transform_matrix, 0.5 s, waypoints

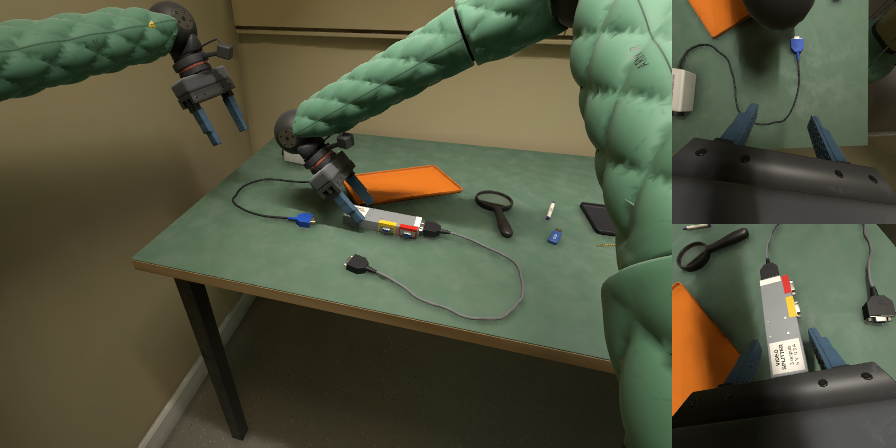R 687 -335 838, -49 -51 -71, -73 69 0, 66. L 882 -108 971, -29 -30 -91, -61 79 -6, 70. Camera 145 -38 1222, 75 -33 -57, -40 -92 0
right matrix: -0.485 -0.725 -0.488 0.687 -0.515 0.688 -0.510 -0.335 0.706 0.004 -0.708 0.838; gripper: 0.066
left matrix: -0.735 -0.611 -0.293 0.882 -0.537 0.789 -0.298 -0.108 0.413 -0.061 -0.908 0.971; gripper: 0.070

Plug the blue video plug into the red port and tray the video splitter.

right matrix: -0.488 -0.726 -0.485 0.687 -0.515 0.688 -0.512 -0.335 0.705 0.000 -0.709 0.818; gripper: 0.024
left matrix: -0.735 -0.611 -0.294 0.882 -0.537 0.789 -0.299 -0.108 0.414 -0.062 -0.908 0.971
